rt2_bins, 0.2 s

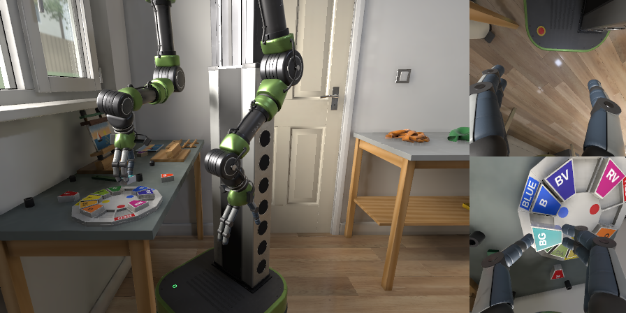R 309 -108 810, 14 9 -99, 67 72 16, 42, tips 0 -29 145, 12 30 147, -12 29 146. L 111 219 666, 0 0 -100, -100 5 0, 126, tips 0 75 145, 12 -74 147, -12 -74 147. Base. Camera 626 700 1089, -69 -68 -26, -70 71 -1

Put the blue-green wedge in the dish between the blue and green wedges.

0 127 128 123 127 131 126 200 128 128 128 128 128 128 128 128 128 128 128 128 128 128 128 0 128 128 128 128 128 128 128 128 128 128 128 128
